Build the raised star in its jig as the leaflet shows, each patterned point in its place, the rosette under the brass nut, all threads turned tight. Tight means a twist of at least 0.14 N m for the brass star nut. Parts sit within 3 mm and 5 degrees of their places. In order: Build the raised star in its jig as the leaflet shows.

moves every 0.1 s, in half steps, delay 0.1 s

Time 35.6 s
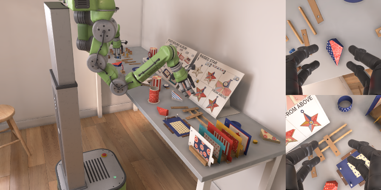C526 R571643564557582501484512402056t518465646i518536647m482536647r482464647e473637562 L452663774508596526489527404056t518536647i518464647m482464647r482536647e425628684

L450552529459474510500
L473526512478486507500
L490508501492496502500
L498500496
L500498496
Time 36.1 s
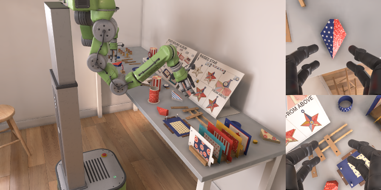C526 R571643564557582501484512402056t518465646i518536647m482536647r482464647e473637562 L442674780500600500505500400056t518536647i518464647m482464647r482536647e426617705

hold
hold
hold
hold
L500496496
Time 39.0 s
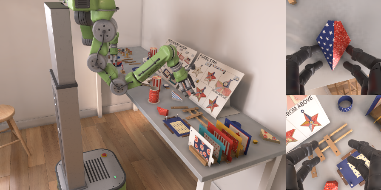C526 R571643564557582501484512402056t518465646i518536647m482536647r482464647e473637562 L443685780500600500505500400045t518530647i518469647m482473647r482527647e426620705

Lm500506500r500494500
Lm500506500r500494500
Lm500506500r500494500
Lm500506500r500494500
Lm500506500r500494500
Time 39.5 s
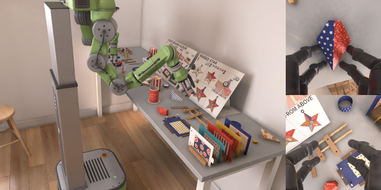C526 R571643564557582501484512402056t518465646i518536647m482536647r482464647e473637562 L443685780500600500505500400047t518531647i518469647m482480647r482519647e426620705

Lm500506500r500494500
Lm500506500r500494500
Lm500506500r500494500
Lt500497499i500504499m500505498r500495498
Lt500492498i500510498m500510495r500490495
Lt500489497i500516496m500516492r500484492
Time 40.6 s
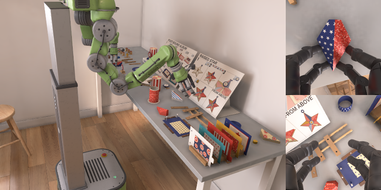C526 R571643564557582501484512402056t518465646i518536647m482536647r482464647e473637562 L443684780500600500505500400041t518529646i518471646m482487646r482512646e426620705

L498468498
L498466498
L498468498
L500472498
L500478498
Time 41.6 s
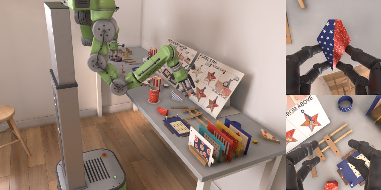C526 R571643564557582501484512402056t518465646i518536647m482536647r482464647e473637562 L443674780500600500505500400041t518528646i518471646m482487646r482512646e426616705

hold
hold
L504490496504504498500
L514478491512510497500
L535456480526526494500
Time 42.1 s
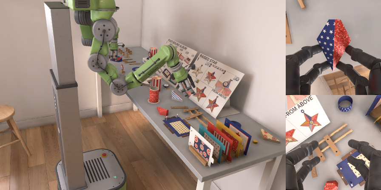C526 R571643564557582501484512402056t518465646i518536647m482536647r482464647e473637562 L444674780500600501504501400041t518528646i518471646m482487646r482512646e427617704

L558438467542544492500
L585438451558564493500
L603452438566576494500
L610472429560582500500
L610490427551582507500
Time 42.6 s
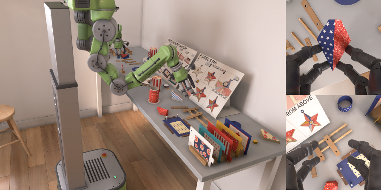C526 R571643564557582501484512402056t518465646i518536647m482536647r482464647e473637562 L465660770517589542456545422041t518528646i518471646m482487646r482512646e425631674

L606500424539582516500
L601502420527582522500
L597500416524580527500
L591498411522580527500i500514496m500514494r500486494
L585500405522580529500
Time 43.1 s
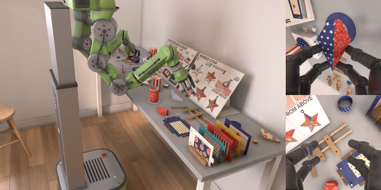C526 R571643564557582501484512402056t518465646i518536647m482536647r482464647e474637562 L490659752535580548414548481041t518528646i518471646m482487646r482512646e424634664

L580500401518582529500
L574500399510582535500
L570498400501582546500
L564498400487584557500
L560502400478582563500
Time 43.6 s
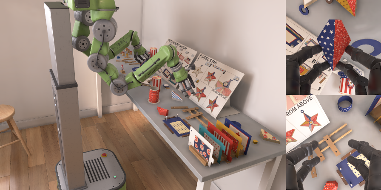C526 R571643564557582501484512402056t518465646i518536647m482536647r482464647e473637562 L511659726537588530417518552041t518529646i518472646m482487646r482512646e430631663

L547520413475572558500
L534540430477558547500
L517558457484536531500
L507562478491518517500
L499550490
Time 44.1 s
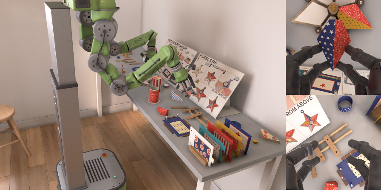C526 R571643564557582501484512402056t518465646i518536647m482536647r482464647e473637562 L522668705502600501456500590041t518529646i518472646m482487646r482512646e452617670

L498528498
L496512500
L498502500
Lt500490497m500513495
hold
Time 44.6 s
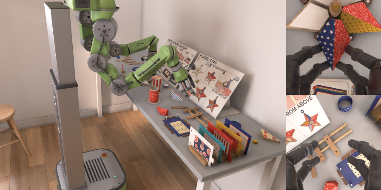C526 R571643564557582501484512402056t518465646i518536647m482536647r482464647e473637562 L522675704499600499458501591041t518529646i518472646m482487646r482512646e453620670

hold
hold
hold
L496498502
hold
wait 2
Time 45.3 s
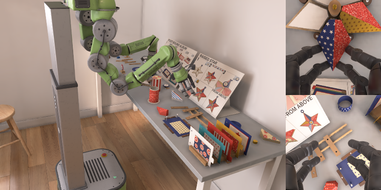C526 R571643564557582501484512402056t518465646i518536647m482536647r482464647e473637562 L522675704499600499458501591041t518528646i518472646m482487646r482512646e453620670

L496504498
L494510496i500514496r500487495
L492516494500500502500
L492520494
L494518496
L496514498
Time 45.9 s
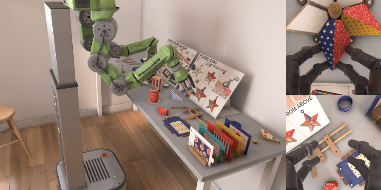C526 R571643564557582501484512402056t518465646i518536647m482536647r482464647e473637562 L520679703498600499458500591041t518528646i518472646m482487646r482512647e452621670

L496512500
L496510500
L498508500500500500500
L498508500
L498508500
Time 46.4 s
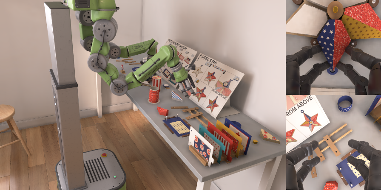C526 R571643564557582501484512402056t518465646i518536647m482536647r482464647e473637562 L520682703498600499458500591041t518528646i518472646m482487646r482512646e452622670

L498508500
L498506500
hold
L498502498
hold
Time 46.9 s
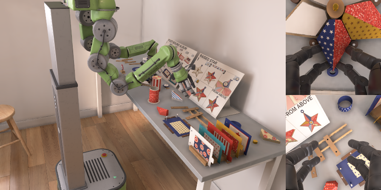C526 R571643564557582501484512402056t518465646i518536647m482536647r482464647e473637562 L520684703498600499458500591041t518528646i518472646m482487646r482512647e452623670

hold
L498500500t500495499i500507498m500506498r500493498
Lt500500501i500501500m500501500r500499500
L498498500t500501500i500499500m500499500r500501500
Lt500502500i500499500m500499500r500502500
L498498500i500498500m500498500r500502500
L498496500t500502500i500498500m500497500r500503500
L498494500t500508500i500492500m500487500r500512500
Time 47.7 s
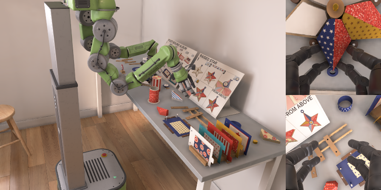C526 R571643564557582501484512402056t518465646i518536647m482536647r482464647e473637562 L520684703498600499458500591046t518531646i518469646m482485647r482515647e452623670

L498492498t500509501i500491501m500481500r500519500
L498488498t500506501i500494501m500483500r500518500
L498486500t500501500i500499500
L498484500t500497500i500502500
L498478500i500503500
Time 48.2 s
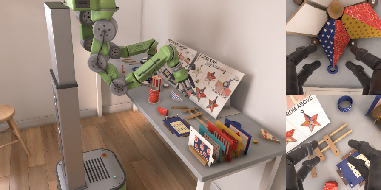C526 R571643564557582501484512402056t518465646i518536647m482536647r482464647e473637562 L520681703498600499458500591061t518539647i518462647m482465647r482535647e452622670

L494454504504498492500
L489428513511496481500
L472408532520488467500
L455396551525480456500
L434392574520472465500
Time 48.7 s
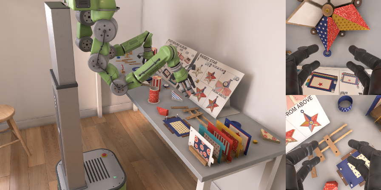C526 R571643564557582501484512402056t518465646i518536647m482536647r482464647e473637562 L516661710520597513450499587056t518536647i518464647m482465647r482536647e439624665

L421398589511466477500
L413422593511462479500
L411452587517462477500
L418478569521466477500
L433492550521474479500
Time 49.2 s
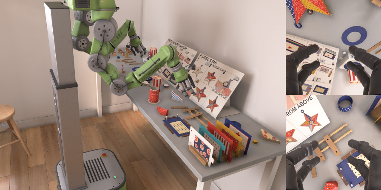C526 R571643564557582501484512402056t518465646i518536647m482536647r482464647e473637562 L496644731533589531428502569056t518536647i518464647m482465647r482536647e429625665

L456498529515484485500
L479498513508492492500
L492500504
hold
hold
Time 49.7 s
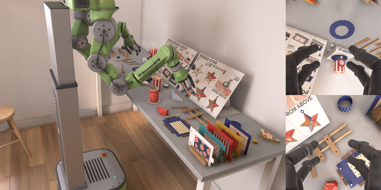C526 R571643564557582501484512402056t518465646i518536647m482536647r482464647e474637562 L489643737538582542421504562056t518536647i518464647m482465647r482536647e422630660

hold
hold
B502496500
B506488500
B510478500
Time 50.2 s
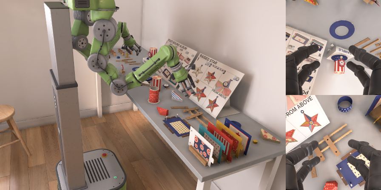C526 R572642563557582501484512402056t518465646i518536647m482536647r482464647e475637560 L490643736538582542421504562056t518536647i518464647m482465647r482536647e424630658

B514469499
B518461499
B521454499
B523448499
B525444499
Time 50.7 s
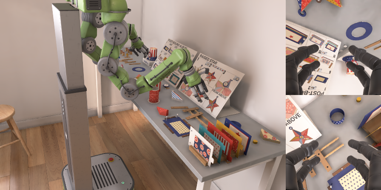C526 R588643549557582501484512402056t518465646i518536647m482536647r482464647e488637549 L506643722538582542422504562056t518536647i518464647m482465647r482536647e437630647

B527441499
B529438499
B529436499
B529436499
B528438499
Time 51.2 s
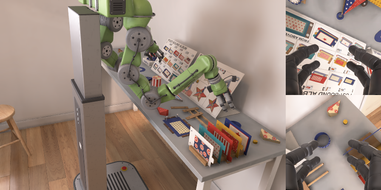C526 R618643523557582501484512402056t518465646i518536647m482536647r482464647e520637521 L537643696538582542422504562056t518536647i518464647m482465647r482536647e469630619

B527441499
B525445499
B523451499
B520457499
B516464499
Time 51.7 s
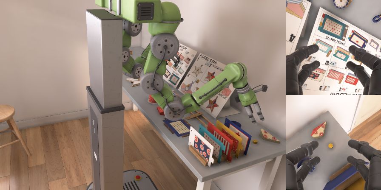C526 R640643503557582501483512402056t518465646i518536647m482536647r482464647e540637504 L559643677538582542422504562056t518536647i518464647m482465647r482536647e489630602

B512472499
B508482500
B504491500
hold
hold
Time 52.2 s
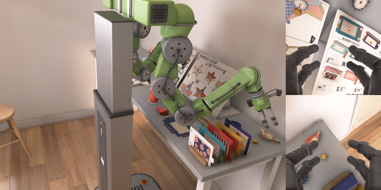C526 R648643495557582501483512402056t518465646i518536647m482536647r482464647e550637494 L568643669538582542422504563056t518536647i518464647m482465647r482536647e500630593

hold
hold
hold
R504500500502502502500
R508500505504504506500
